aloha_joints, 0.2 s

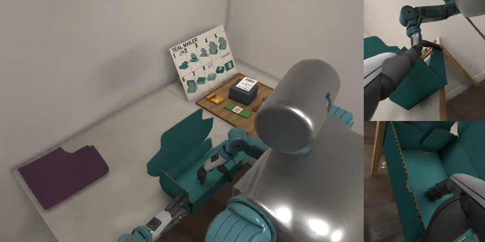R joints 7 16 -29 126 20 -95 4, 326 -99 851, -22 -7 -97, 78 59 -22, 96, tips 16 -8 122, 21 106 124, 4 107 125. L joints -6 46 -10 115 102 -61 -74, 313 175 883, 6 -46 -89, -13 88 -46, 30, tips 56 -104 74, 26 -144 97, 4 -153 102. Torso joints 345. Base. Camera -54 513 1818, 50 -54 -67, -73 -68 0
[-0.099, 0.805, -0.175, 2.002, 1.779, -1.065, -1.296, 0.31, 0.056, -0.104, 0.074, 0.026, -0.144, 0.097, 0.004, -0.153, 0.102, 0.129, 0.280, -0.508, 2.207, 0.349, -1.650, 0.068, 1.00, 0.016, -0.008, 0.122, 0.021, 0.106, 0.124, 0.004, 0.107, 0.125, 0.345, 0.000, 0.000, 0.000]

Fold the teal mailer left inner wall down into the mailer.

[-0.080, 0.805, -0.212, 2.022, 1.764, -1.034, -1.270, 0.32, 0.056, -0.104, 0.074, 0.026, -0.144, 0.096, 0.004, -0.154, 0.100, 0.139, 0.275, -0.510, 2.170, 0.369, -1.675, 0.063, 1.00, 0.014, -0.007, 0.123, 0.022, 0.106, 0.124, 0.004, 0.105, 0.127, 0.344, 0.000, 0.000, 0.000]
